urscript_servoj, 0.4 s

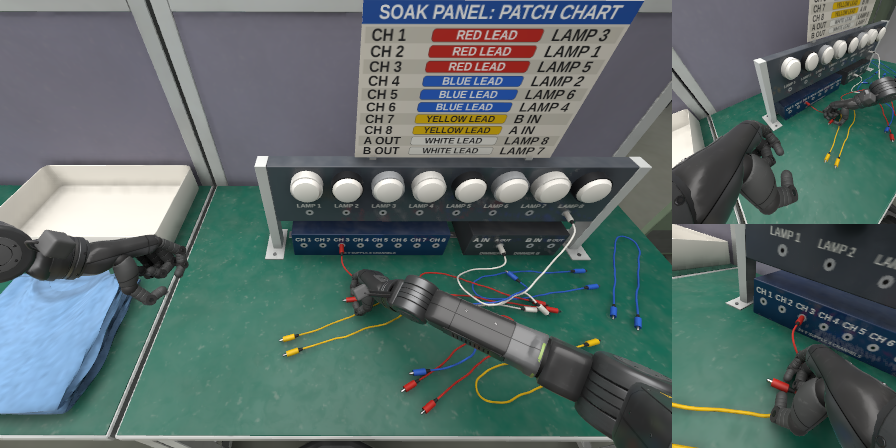R joints 33 31 -67 90 24 -39 65, 452 -42 796, -5 40 -91, 99 14 0, 8, tips 18 30 106, 18 63 108, 6 43 74, -10 40 66, -22 39 60. L joints -4 69 2 120 92 -60 16, 351 275 1028, -21 -46 -86, -95 32 6, 13, tips 17 -27 106, 18 -66 108, 6 -43 75, -10 -40 66, -22 -39 60. Torso joints 394. Base. Head 0 47. Camera 69 2 1486, 68 0 -73, 0 -100 0
servoj([0.5839, 0.5491, -1.1775, 1.5795, 0.4243, -0.6808, 1.1268]) # right
rq_move(235) # right
set_thumb([0.018, 0.030, 0.106]) # right
set_index([0.018, 0.063, 0.108]) # right
set_middle([0.006, 0.043, 0.074]) # right
set_ring([-0.010, 0.040, 0.066]) # right
set_little([-0.022, 0.039, 0.060]) # right
servoj([-0.0728, 1.2120, 0.0366, 2.0915, 1.6048, -1.0422, 0.2731]) # left
rq_move(221) # left
set_thumb([0.017, -0.027, 0.106]) # left
set_index([0.018, -0.066, 0.108]) # left
set_middle([0.006, -0.043, 0.075]) # left
set_ring([-0.010, -0.040, 0.066]) # left
set_little([-0.022, -0.039, 0.060]) # left
set_torso([0.394])
set_base([0.000, 0.000, 0.0000])
set_head([0.0007, 0.8207])

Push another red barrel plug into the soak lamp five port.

servoj([0.5775, 0.5473, -1.1777, 1.5721, 0.4164, -0.6762, 1.1286]) # right
rq_move(253) # right
set_thumb([0.017, 0.034, 0.106]) # right
set_index([0.018, 0.055, 0.108]) # right
set_little([-0.021, 0.039, 0.059]) # right
servoj([-0.0697, 1.2118, 0.0343, 2.0907, 1.6049, -1.0431, 0.2736]) # left
set_ring([-0.010, -0.040, 0.067]) # left
set_little([-0.020, -0.039, 0.059]) # left
set_base([0.000, 0.000, 0.0001])
